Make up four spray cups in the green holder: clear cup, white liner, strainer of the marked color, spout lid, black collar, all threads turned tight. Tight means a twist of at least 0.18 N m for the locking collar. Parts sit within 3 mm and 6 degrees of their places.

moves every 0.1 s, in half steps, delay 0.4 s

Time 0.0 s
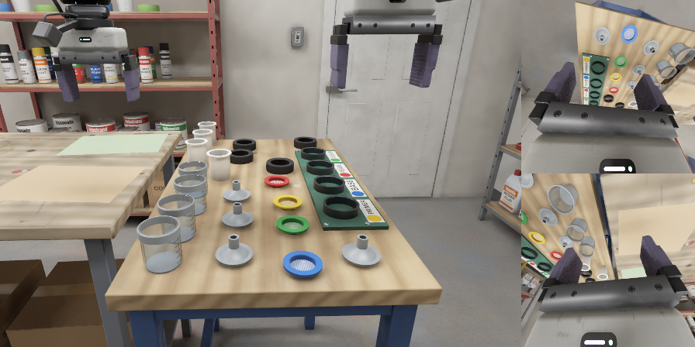C523 R432533401500600500400500497094e406458473 L538522365500600500400500497094e611484401

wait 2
R500502500e501502501 L500502500e499496501
Re503502500 Le499492504
Re504500501 Le499488504
Re504500501 Le497484506
Re507498501 Le499480507
Re507496501 Le498478509
Re510496501 Le496478510
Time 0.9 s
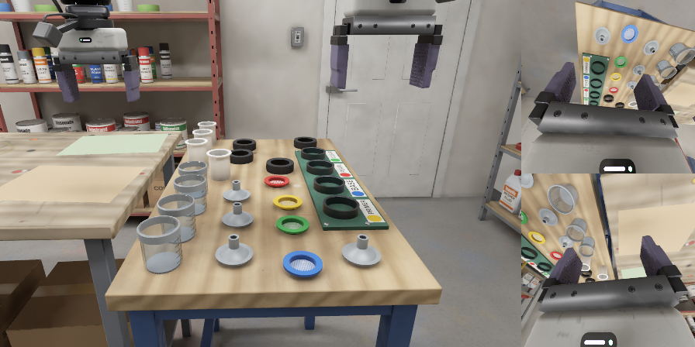C523 R432533401500600500400500497094e406458473 L538522365500600500400500497094e611483402

Re510494501 Le496474510
Re511494499 Le495472509
Re511492499 Le495474509
Re511492499 Le495474509
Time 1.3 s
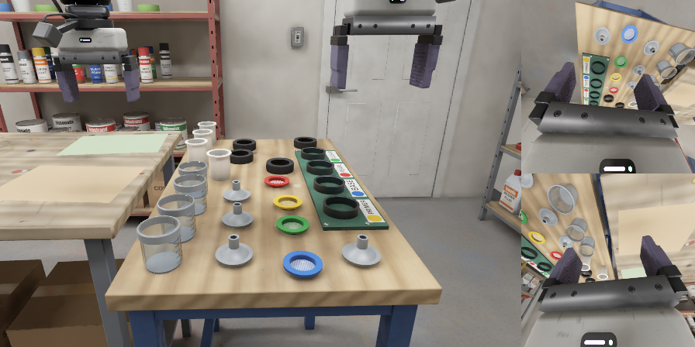C523 R432533401500600500400500497094e408457474 L538522365500600500400500497094e610479403

Re511492499 Le495476509
Re510492501 L500500500e495478509
Re508492500 L500498500e495482506
R500498500e506492500 Le496486504
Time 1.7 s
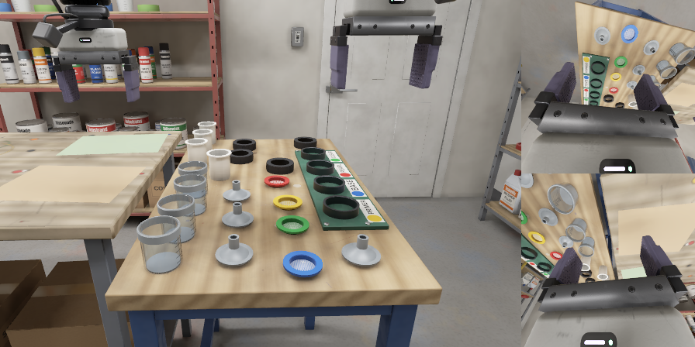C523 R432533401500600500400500497094e410456474 L538522365500600500400500497094e609473405

hold
hold
hold
hold
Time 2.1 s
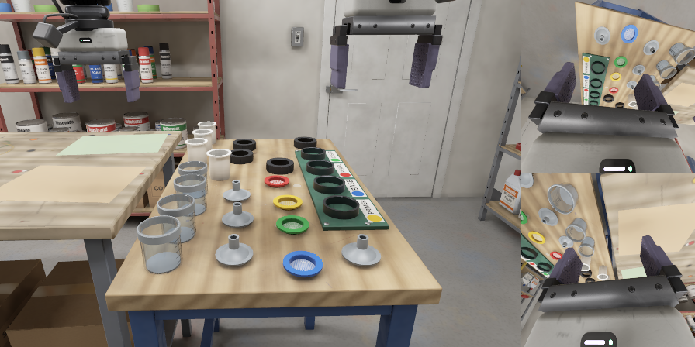C523 R432533401500600500400500497094e412454474 L538522365500600500400500497094e608469407

hold
hold
B504500500
B515500500
B531500500
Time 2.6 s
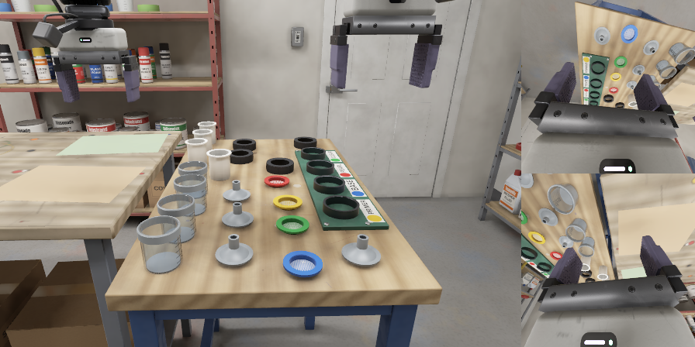C523 R432533401500600500400500497094e412454474 L538522365500600500400500497094e608468407

B545500500
B549500500
B543500499
B529500499
hold
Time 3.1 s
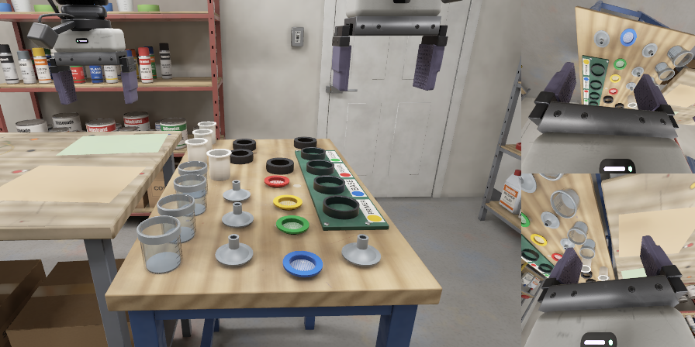C523 R432533396500600500400500497094e412454468 L539522360500600500400500497094e608468401

hold
hold
hold
hold
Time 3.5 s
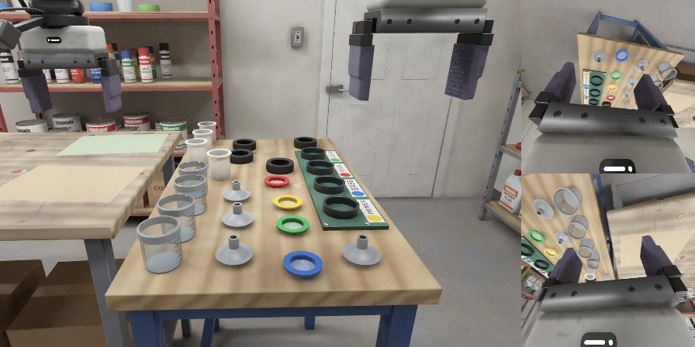C523 R433533377500600500400500497094e413454450 L539522341500600500400500497094e608468383

hold
R510508498 L509510502500500506460
R520516493500498500500 L520522505499500513460
R536530490500488500500 L538538515500500521460
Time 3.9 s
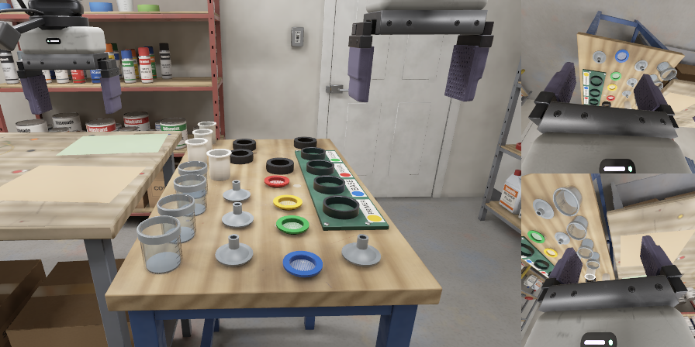C523 R433533378500600500400500497094e413454450 L539522341500600500400500497094e608468383

R543538485500478500492 L545544525500500530500
R552546485500472500500 L551550539500500535500
R554548482500472500500 L552550547499500537460
R556550483500472500500 L551546554499500537460
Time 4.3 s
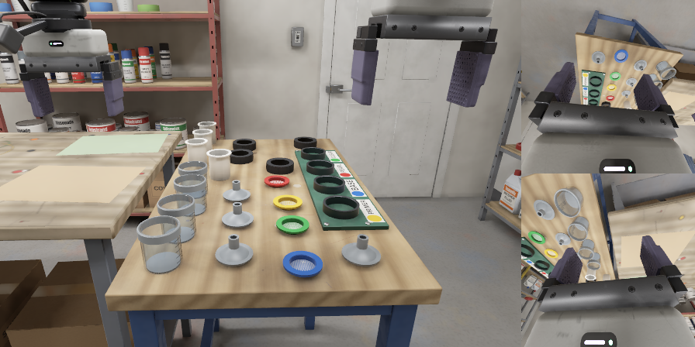C523 R434534377500600500400500496094e414456450 L541524342496600500400496497094e612470384

R553552483500472500500 L548542557499500540460
R549554485500472500500 L545542563499500540460
R546558485500472500500 L544540567500500538460e582530580
R539562487500472500500 L541538570500500538460e574522579
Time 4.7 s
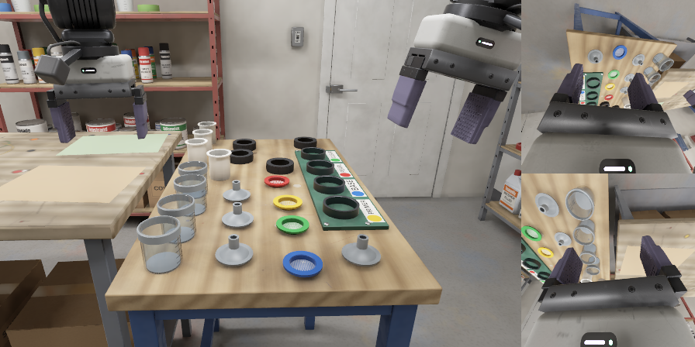C523 R444543374500600500402500479089e420466446 L550534349473596499404473497067e631480394

R534564490500472500500 L540536566499498537500
R522558493499474501500 L533532562500500527500
R513548498499478501500 L525526550499500516500
R504534496500484500500 L516518533
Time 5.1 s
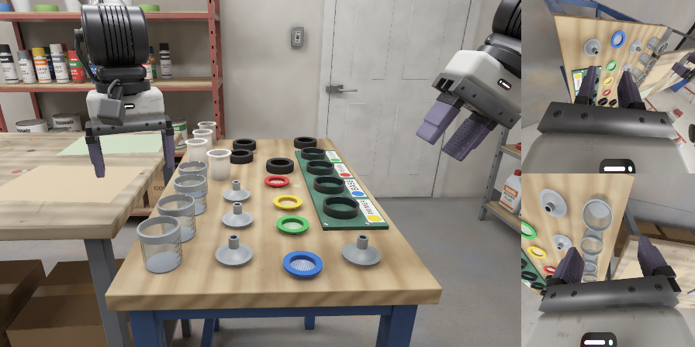C523 R455555371500600500409500459086e428476441 L560543362448585499415448498031e649488410

R501522499500488500500 L511514524
R500512500 L506506511
hold
hold
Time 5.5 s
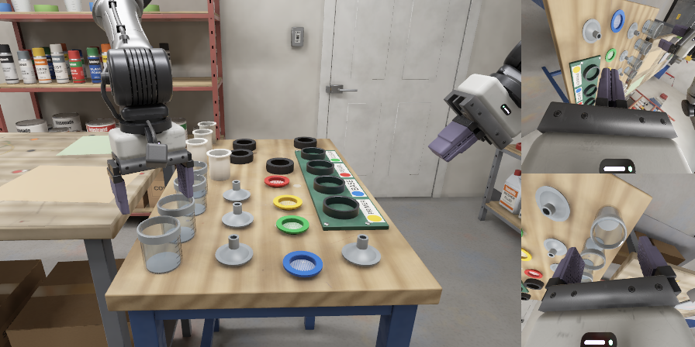C523 R460567370500600500418500443086e435482437 L567549375432573498427432498000e660491424

hold
hold
hold
R500520500
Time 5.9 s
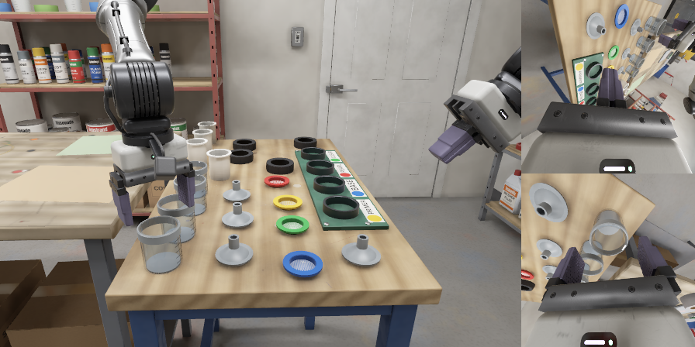C523 R460570369500600500421500439086e436484436 L569551378431573498427431498000e662492427

R500540500500500497500
R501552501
R500550500500500500475
R500538500
R501522499
R499510499
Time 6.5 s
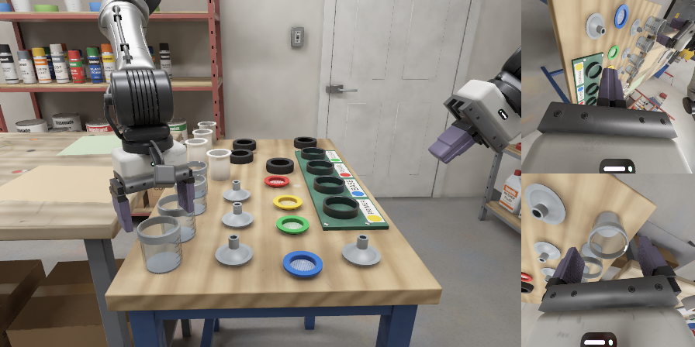C523 R460574369500600500421500439086e438485436 L569551378432573498427431498000e661492426

hold
R500500500
hold
hold
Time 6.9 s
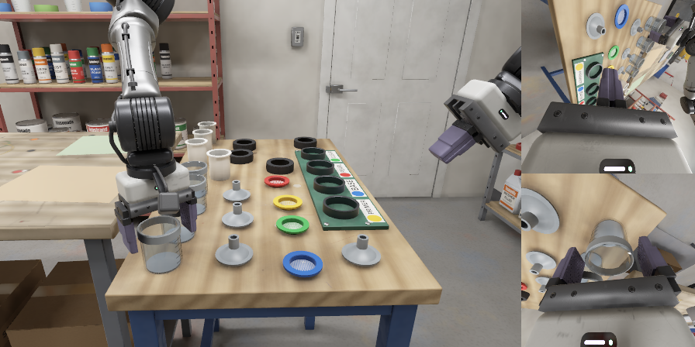C523 R460582369500600500421500439082e443489434 L569551378432573498427432498000e661492426

hold
R500482500 L502504507500500503500
R500460500 L506506514499500507500
R497434500 L510512522501500511500
R501416501 L511514529501500514500
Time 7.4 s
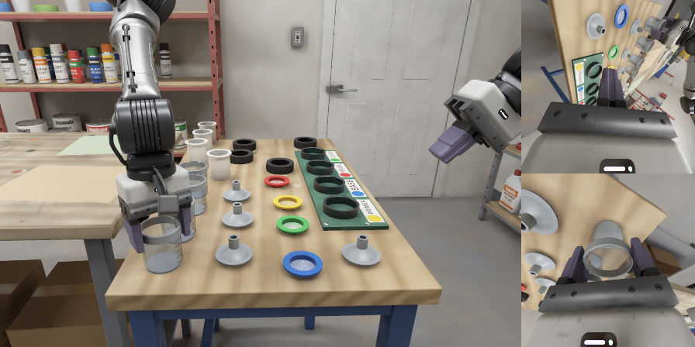C523 R460582369500600500421500439065e443489434 L569551378432573498427431498000e661492426

R515406508 L514518535501500514500
R533410517 L514520538499500516500
R562434530 L514520538498500517500
R584464541 L514520538498500517500
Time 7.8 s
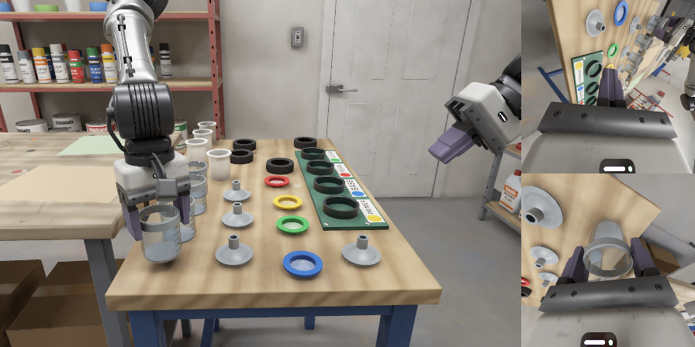C523 R460575369500600500421500439065e439486436 L570552380428570498430428498000e663492429

R599494549 L514520538499500516500
R599510549 L512520541501500517500
R597516548 L509520538501500517500
R599516549 L507522539501500517500
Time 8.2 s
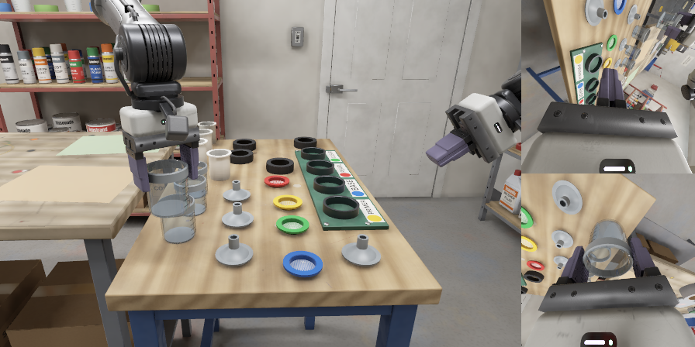C523 R466557372500600500421500439065e431480439 L572556388421561498439421498000e666493437

R600516548 L506524538498500517500
R599516549 L505524537498500517500
R596514549 L502524537501500517500
R597514548 L499526534501500517500
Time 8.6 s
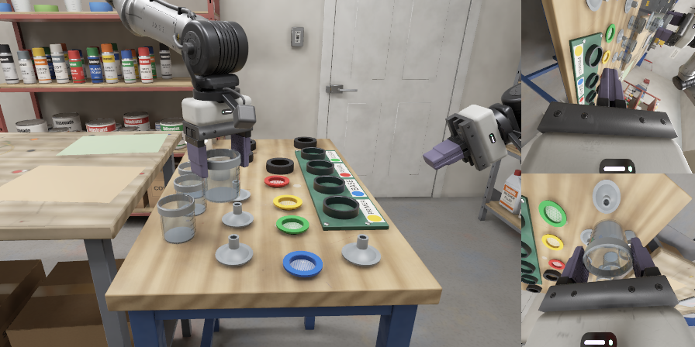C523 R486558383500600500421500439065e437486442 L575560396414551497449414498000e666496446

R597516548 L494530533499500516500
R599516549 L490530532499500516500
R597516548 L486532528499500516500
R593516547 L482532519499500513500
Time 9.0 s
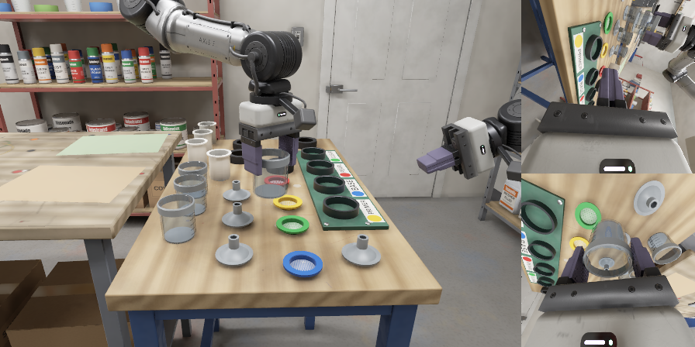C523 R507561393500600500421500439065e447494445 L576565403408540497460408499000e662499455

R580520540 L481528512500500508500
R564520531 L480522507
R542520519 L486518503
R523518513499500499500 L489512501
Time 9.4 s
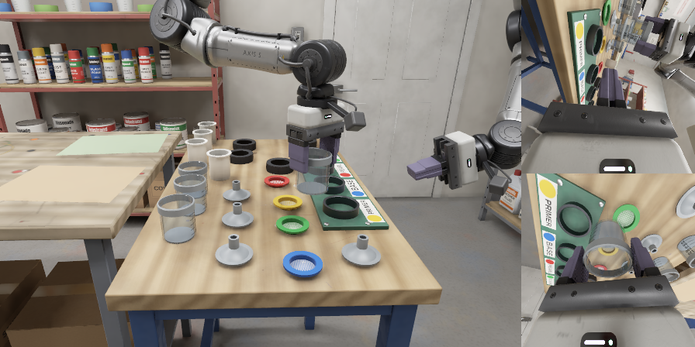C523 R527564403500600500421500439065e461503448 L574571410404529497471404499000e654504461

R509512505 L496506499
hold
hold
R499500499
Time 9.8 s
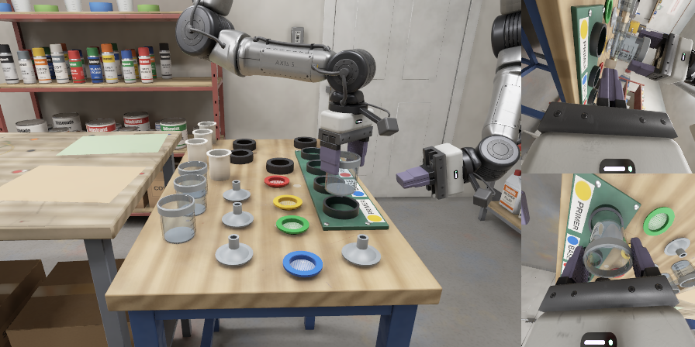C523 R541568410500600500421500439065e472507450 L570576412403525497475403499000e647506461

hold
hold
hold
R497510497500500503500
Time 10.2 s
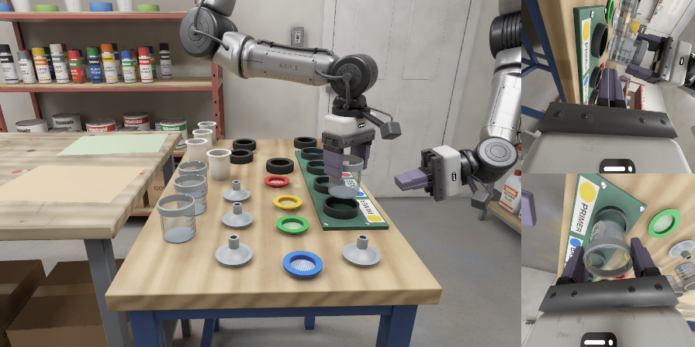C523 R542570411501600500421500439065e473507451 L570577412403525497475403499000e646507461

R496522496
R497534497
R499538499
R500534500
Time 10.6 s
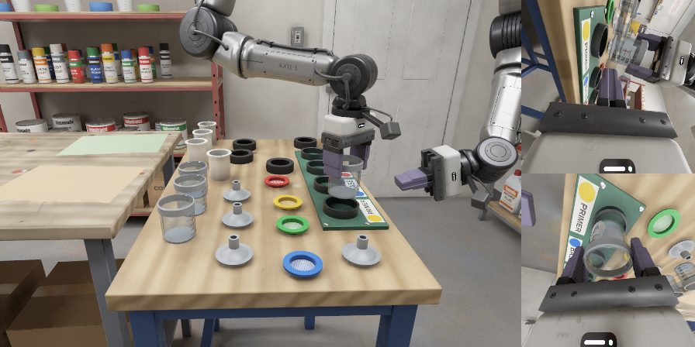C523 R542570411500600500421500439065e472507451 L570577412403525497475403499000e646507461

R500526500500500500520
R500518500
R500510500
hold
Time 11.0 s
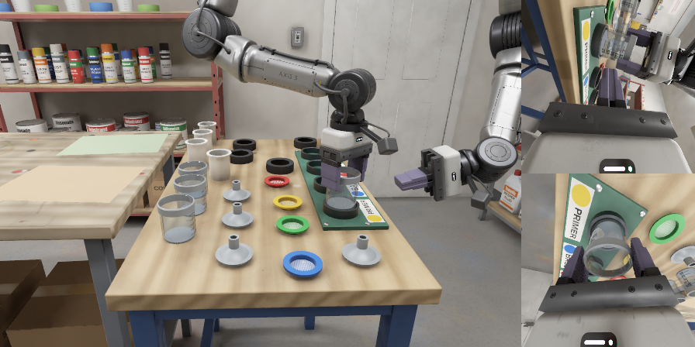C523 R541577410499600500421499439065e474508451 L570577412403525497475403499000e646507461

hold
hold
hold
hold
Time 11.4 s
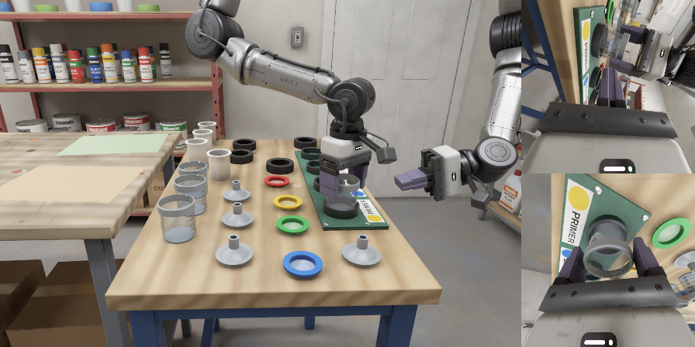C523 R542580410499600500421499439077e476508451 L570577412403525497475403499000e646507461

hold
R499484499
R499462499e484496494
R496438499
R490424496
R467422492501498499500
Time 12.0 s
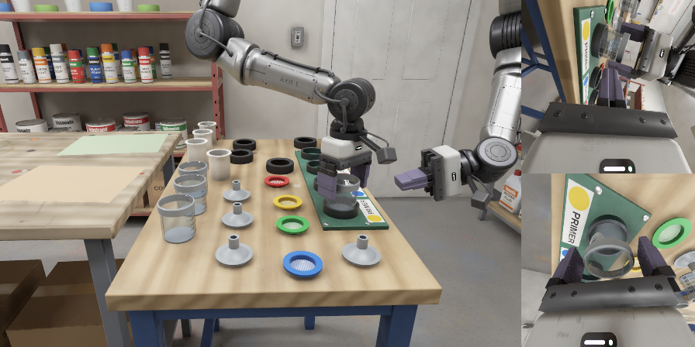C523 R542580410499600500421499439085e476508451 L570577412403525497475403499000e646507461

R440432486
R414458478
R403486476
R398504475500498500500
